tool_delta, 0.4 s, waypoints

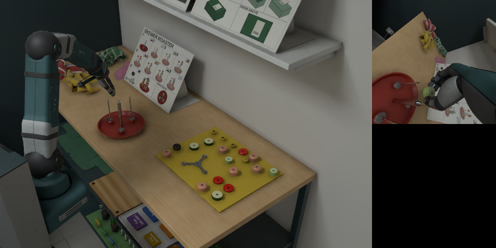R -320 894 1528, 38 92 10, -27 0 96, 23, tips 16 26 124, 24 64 125, 6 64 125. Base. Camera 1081, 0 57 82, 100 0 0

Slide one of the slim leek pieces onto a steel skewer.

R524520508498500495486t501505499i499497499m500499499 B500500500
